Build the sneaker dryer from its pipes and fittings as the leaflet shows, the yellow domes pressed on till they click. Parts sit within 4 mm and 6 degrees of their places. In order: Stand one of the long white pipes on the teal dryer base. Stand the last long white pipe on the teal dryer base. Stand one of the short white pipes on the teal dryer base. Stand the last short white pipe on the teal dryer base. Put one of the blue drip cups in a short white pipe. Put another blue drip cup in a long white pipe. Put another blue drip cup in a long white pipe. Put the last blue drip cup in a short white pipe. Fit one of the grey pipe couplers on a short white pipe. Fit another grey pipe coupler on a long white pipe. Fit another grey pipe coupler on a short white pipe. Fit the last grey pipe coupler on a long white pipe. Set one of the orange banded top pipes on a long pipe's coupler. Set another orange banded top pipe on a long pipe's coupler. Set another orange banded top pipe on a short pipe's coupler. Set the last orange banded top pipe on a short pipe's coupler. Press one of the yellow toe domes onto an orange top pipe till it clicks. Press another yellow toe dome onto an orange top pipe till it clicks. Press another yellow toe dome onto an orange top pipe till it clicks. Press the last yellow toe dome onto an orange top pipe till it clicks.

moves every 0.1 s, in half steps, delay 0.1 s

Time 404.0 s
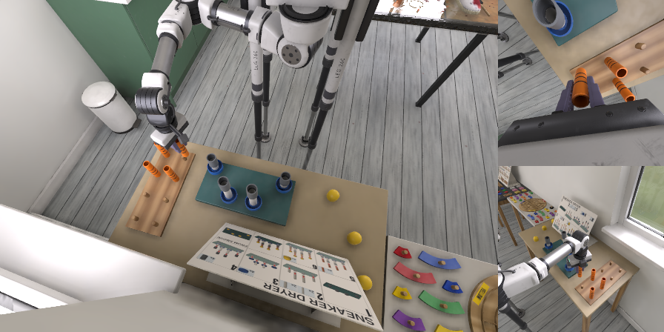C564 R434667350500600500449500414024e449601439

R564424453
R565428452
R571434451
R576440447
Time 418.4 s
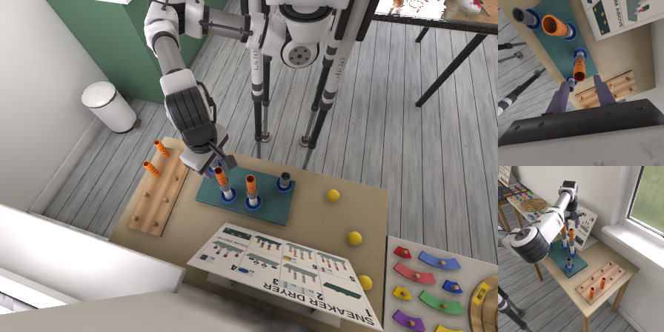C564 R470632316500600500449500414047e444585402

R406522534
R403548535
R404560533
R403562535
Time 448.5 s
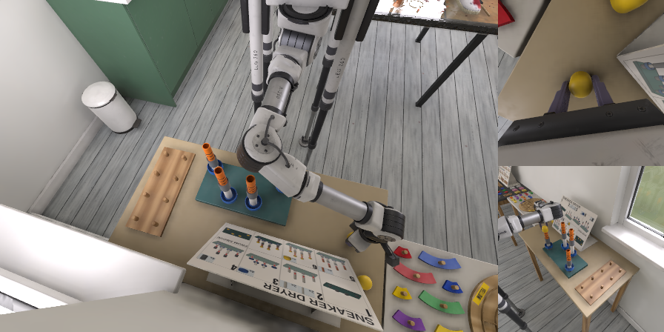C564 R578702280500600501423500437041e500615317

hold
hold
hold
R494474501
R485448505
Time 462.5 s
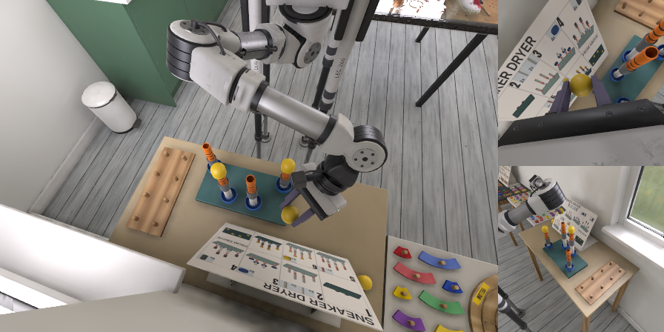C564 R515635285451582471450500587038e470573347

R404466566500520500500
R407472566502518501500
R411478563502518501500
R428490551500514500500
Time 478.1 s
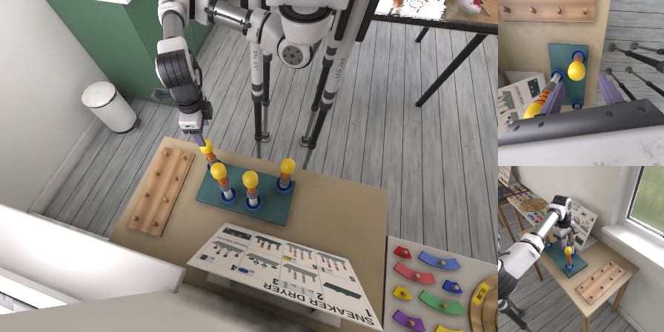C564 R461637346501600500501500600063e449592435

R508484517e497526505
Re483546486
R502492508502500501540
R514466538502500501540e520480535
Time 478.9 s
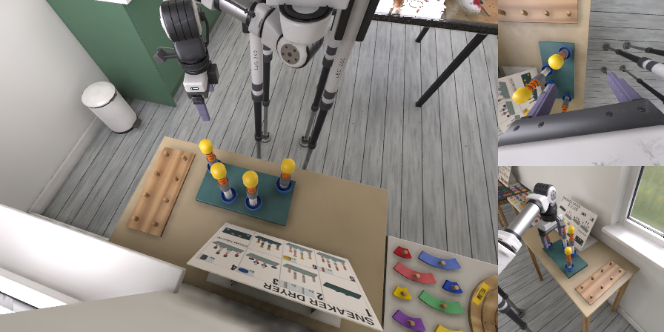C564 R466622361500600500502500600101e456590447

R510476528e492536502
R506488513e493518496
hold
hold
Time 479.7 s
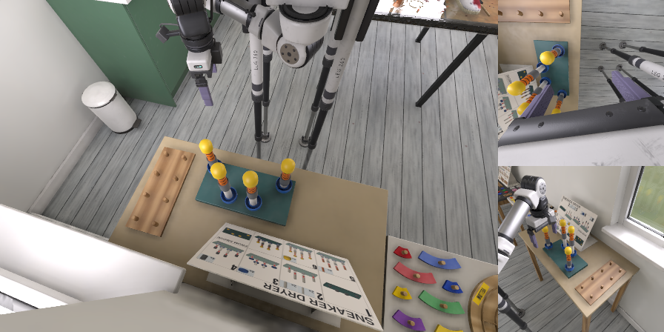C564 R469616368500600500501500600110e455595449

hold
hold
hold
hold
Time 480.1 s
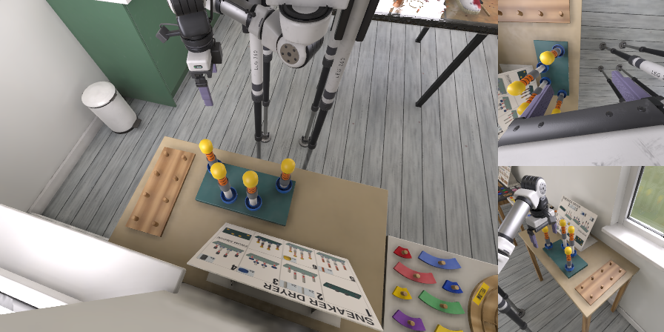C564 R469616368500600500501500600110e455595449

done
